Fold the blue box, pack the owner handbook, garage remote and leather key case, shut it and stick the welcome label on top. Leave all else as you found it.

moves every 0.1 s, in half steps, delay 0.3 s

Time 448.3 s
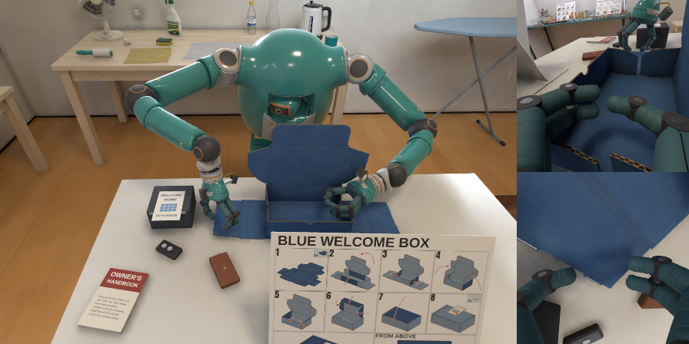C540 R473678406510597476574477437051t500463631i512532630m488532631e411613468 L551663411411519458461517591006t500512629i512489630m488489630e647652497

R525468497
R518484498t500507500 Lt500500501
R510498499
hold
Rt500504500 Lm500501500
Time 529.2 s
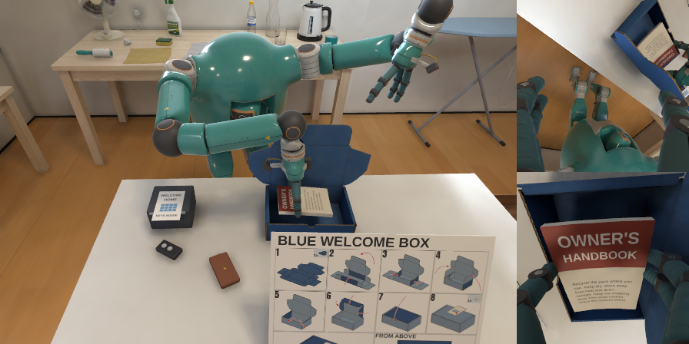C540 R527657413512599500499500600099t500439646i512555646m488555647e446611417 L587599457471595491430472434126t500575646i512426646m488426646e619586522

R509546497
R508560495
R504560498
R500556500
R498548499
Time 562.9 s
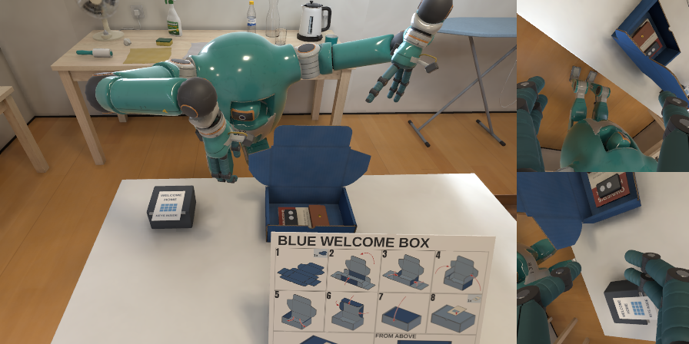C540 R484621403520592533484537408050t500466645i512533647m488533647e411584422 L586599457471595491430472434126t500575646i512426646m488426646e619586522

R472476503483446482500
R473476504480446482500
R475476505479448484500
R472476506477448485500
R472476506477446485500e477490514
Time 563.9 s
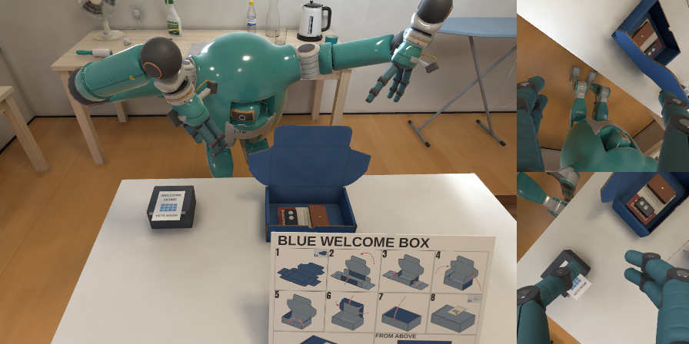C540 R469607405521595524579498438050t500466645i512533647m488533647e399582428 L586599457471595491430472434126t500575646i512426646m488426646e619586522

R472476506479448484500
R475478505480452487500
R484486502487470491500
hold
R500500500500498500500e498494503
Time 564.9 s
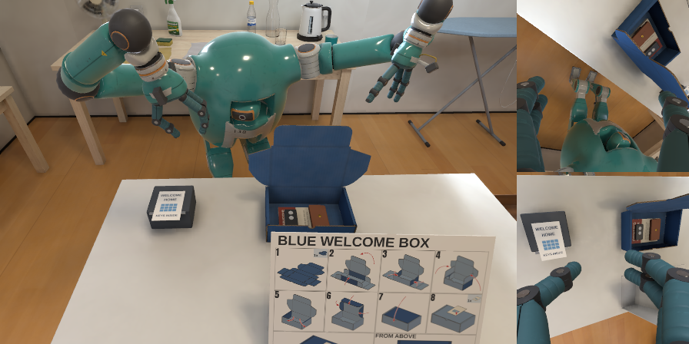C540 R460599407527595514596472501050t500466645i512533647m488533647e390582433 L586599457471595491430472434126t500575646i512426646m488426646e619585522

B502513488
B503518484
B503522481
B504526477
B505530473
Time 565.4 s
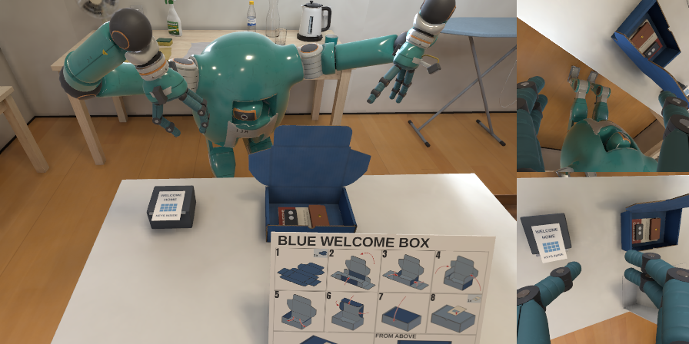C540 R459599408528595514596472499050t500466645i512533647m488533647e391582436 L587599456471595492429473436126t500575646i512426646m488426646e621586520

B505532471
B506534469
B506536468
B506537467
B506537467
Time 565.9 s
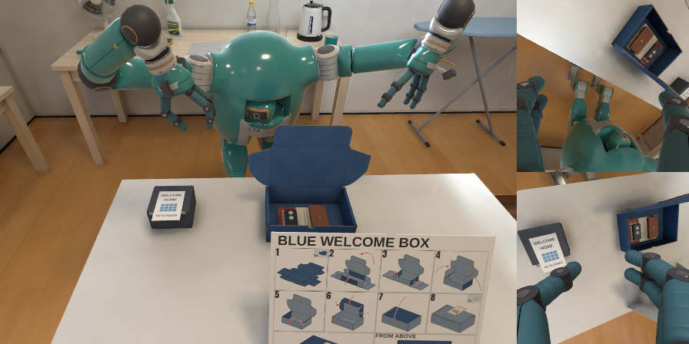C540 R463599414529595511595472489050t500466645i512533647m488533647e396582447 L595599449470595495422473443126t500575646i512426646m488426646e633586510

B506535468
B505533470
B505531472
B504528475
B504524478
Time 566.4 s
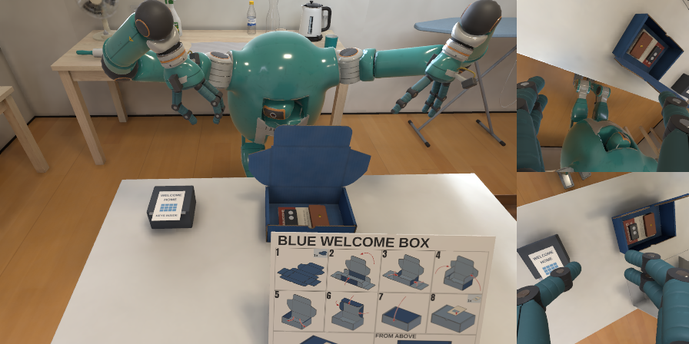C540 R467599421530595507593472477050t500466645i512533647m488533647e405582462 L602599439469595499416472453126t500575646i512426646m488426646e648586495

B503520482
B502515486
B501510491
B501505495
hold
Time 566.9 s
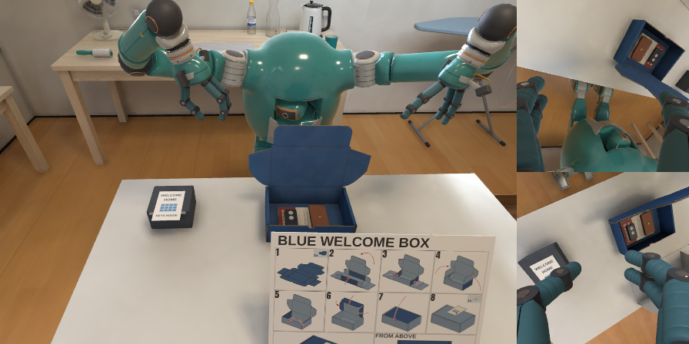C540 R470599425530595505591472470050t500466645i512533647m488533647e412582472 L606599432469595501413472460126t500575646i512426646m488426646e658586483

hold
hold
hold
hold
hold
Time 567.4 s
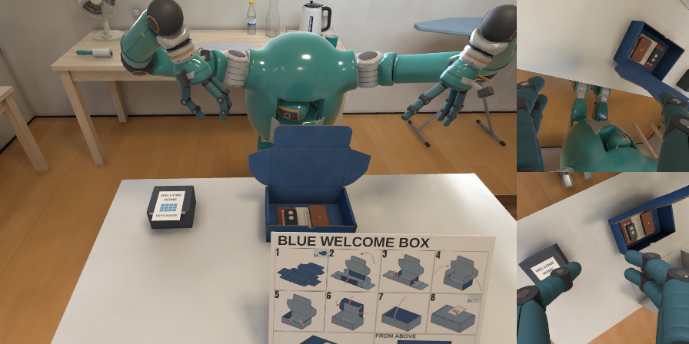C540 R470599426531595504591472468050t500466645i512533647m488533647e414582474 L607599430469595502412472462126t500575646i512426646m488426646e659586480

R500506500501504498500t500501500i500499500m500499500 L495504497498504499500t500499500i500501500m500501500
R499542504504522483500 L470526480488530500500t500491500i500510500m500510500
R502582508508542469500 L443550463480558501500t500488500i500512500m500512500
R499600509509552461500 L428560456476570501500t500489500i500512500m500511500
R501600510510554459500 L428562456474570500500t500492500i500511500m500511500
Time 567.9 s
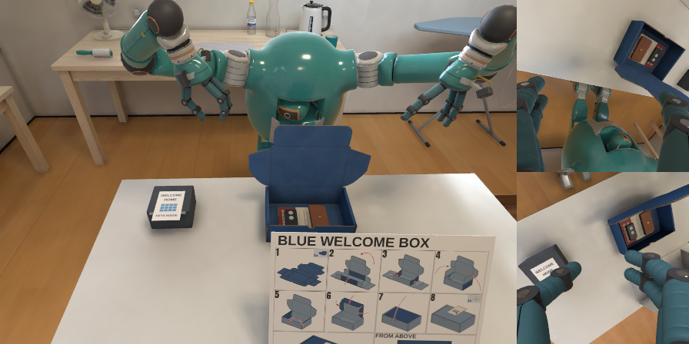C540 R471599426531595504590472467049t500466645i512533647m488533647e414582474 L607599430470595502411473463126t500575646i512427646m488426647e659586480

R504598512510554459500 L431562455474570500500t500494500i500512500m500511500
R512594510508550462500 L431562455473570501500t500495500i500512500m500511500
R535572508505534474500 L431562455473570501500t500494500i500512500m500511500e464530460
R555544507504518486500 L431562455474570500500t500493500i500512500m500511500e458534458
R541522503 L432560454473570501500t500492500i500512500m500511500e453536458
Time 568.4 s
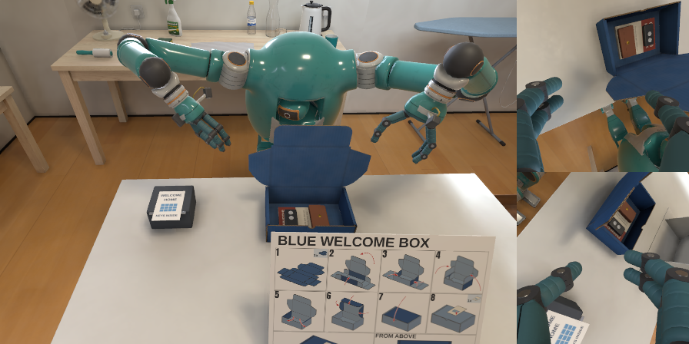C540 R473627429561578488549450428048t500467645i512532647m488532647e401585499 L587616418470595500410472533094t500558646i512448647m488447647e651594467

R514508500 L431562455473570501500t500491500i500511500m500512500
L431562455471570500500t500491500i500505500m500505500
L430560457474570500500t500491500i500504500m500505500
L430560461477562499500t500491500m500504500
L426560466480552501500t500498500i500501500m500501500
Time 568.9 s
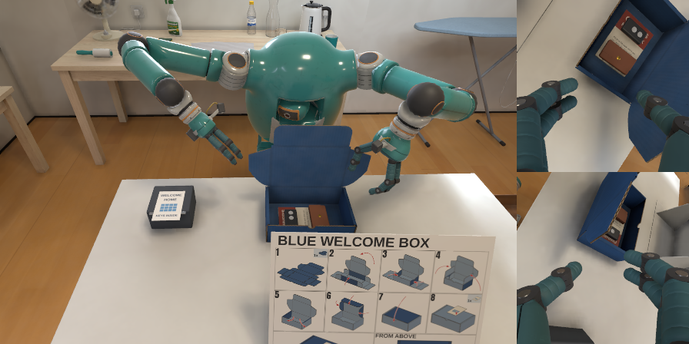C540 R481635430566573482535448422048t500467645i512532647m488532647e401585502 L568633405468595497452486587066t500547646i512465647m488463647e639604456

L427560476486534500500t500492499i500508499m500508499
L425558487493518500500t500496500i500501500m500502500
L428558494t500495500
L437560497497500501500t500498500m500498500
L462568499
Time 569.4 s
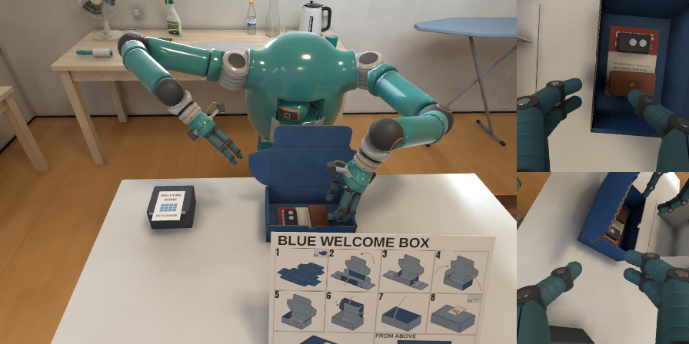C540 R481635430566573482535448422048t500467645i512532647m488532647e401585502 L548649397466594497496502600049t500536646i512470646m488469647e623613448

L486572500
L497566501
L500552500
L500530500
hold
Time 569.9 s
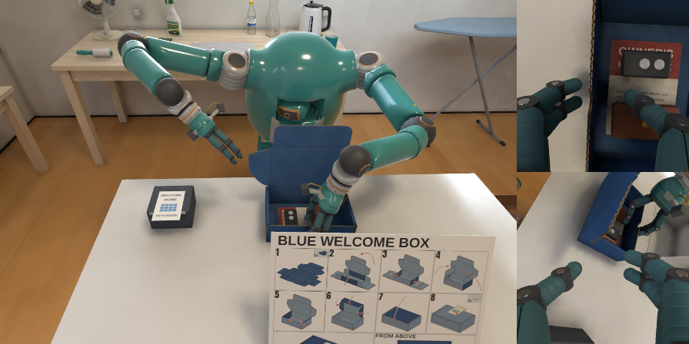C540 R481635430566572482535448422048t500467645i512532647m488532647e401585502 L537667396466594496498503600048t500533646i512468647m488468647e614622446

hold
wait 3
L502506501
L502512501
L500514500
L500518500
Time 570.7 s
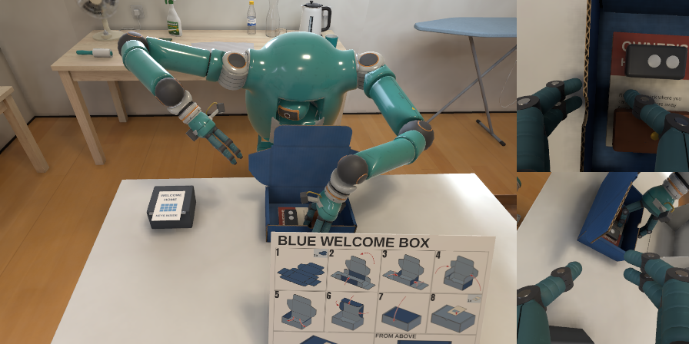C540 R481635430566572482535448422048t500467645i512532647m488532647e401585502 L537673396466594496497503600048t500533646i512468647m488468647e614625447

hold
L501518498
hold
hold
R532510499
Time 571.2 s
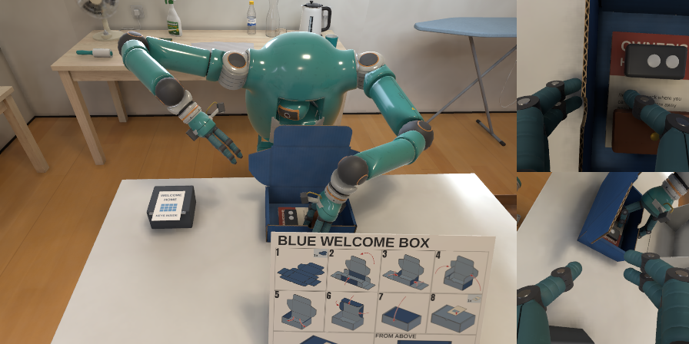C540 R481635430566572482535448422048t500467645i512532647m488532647e401585502 L537673397465594497497503600047t500533645i512468647m488468647e614626447

R563520503 L500522500
R574524503
R570522503496496499500 L502524501
R549514498486478500500e513514458
R526504493476458504500
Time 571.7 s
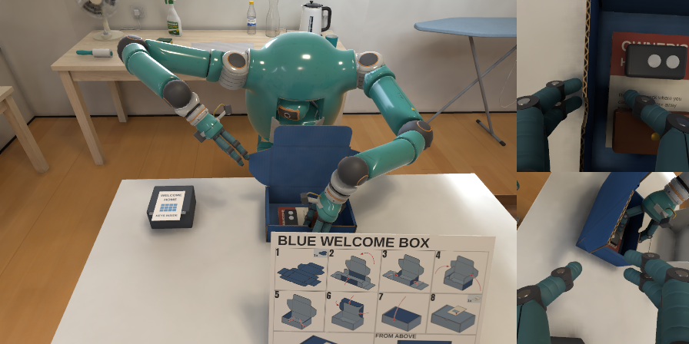C540 R488637430566573482535448422048t500467645i512532647m488532647e401587498 L537673396465594497497502600048t500533645i512468647m488468647e613626447

R514498490471450505500 Lt500501502
R509498489469448504500 L501524498
R508498488470448502500
R510498485471448500500 Lt500501502
R512500482474446500500
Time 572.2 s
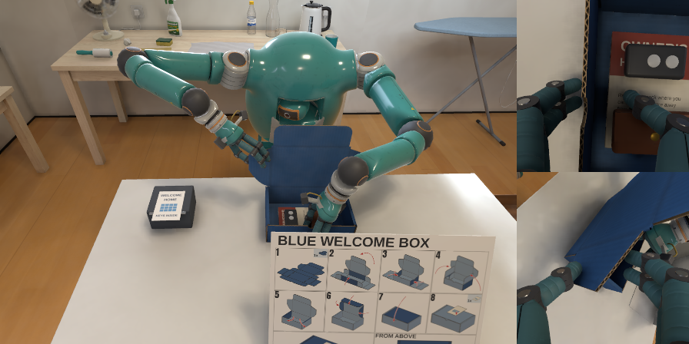C540 R500640430569571488554438443048t500467645i512532647m488532647e404592486 L537673397465594497498502600047t500533645i512468647m488468647e614626447

R514502478475444498500
R520502477479444496500i500500499 Lt500502501
R525502480482442495500t500502500
R533502483484444495500e548528438
R538504486487450494500t500503500e555522438
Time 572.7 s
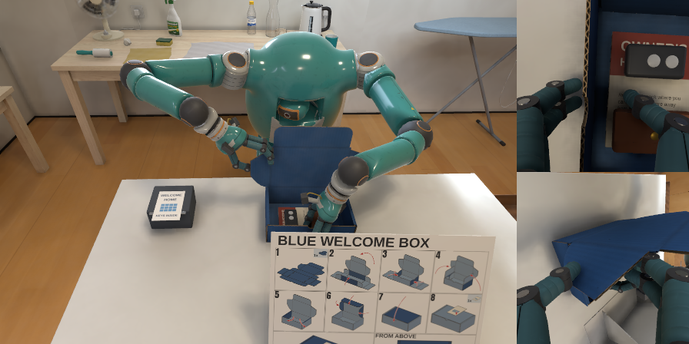C540 R502639427571570506571430493050t500465646i512532647m488532647e408599476 L537673396465594497498502600047t500533646i512468647m488468647e613626447

R546502492493466496500e550516449
R545502496497484498500t500503500
R507502497502512501500t500503500 L502526501497500498500
R462502497509538504500
R450500503513550506500
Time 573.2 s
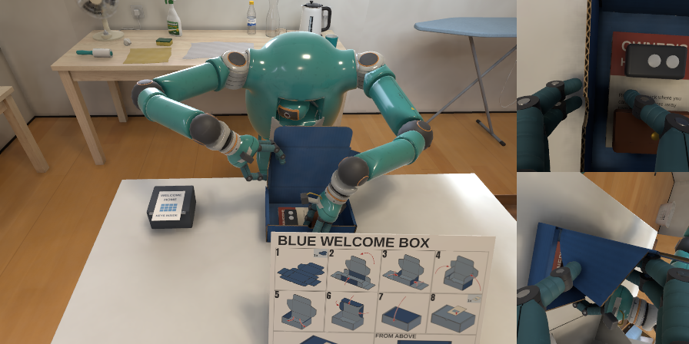C540 R510639423566569530561428533049t500466646i512532646m488532647e421606460 L537673396465594497498502600048t500533646i512468647m488468647e613626447

R461498505513554506500
R460488503512550503500
R446476498511544502500t500499500
R431464493511536502500t500498500
R427458488508528503500
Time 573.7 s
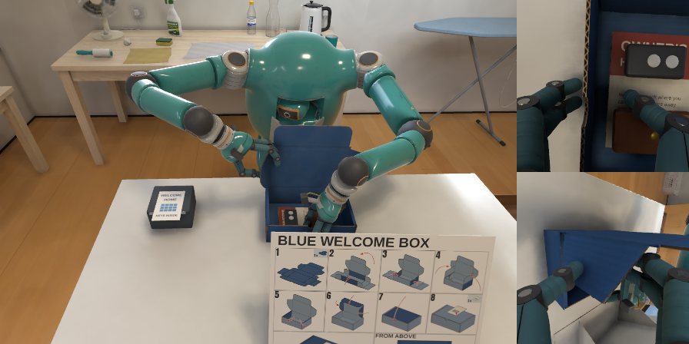C540 R505639424570570513570429507046t500469646i512532646m488532647e412602470 L537673396465594498498502600048t500533645i512468647m488468647e613626447

R452470490504516501500
R484490495
hold
hold
Lt500502501
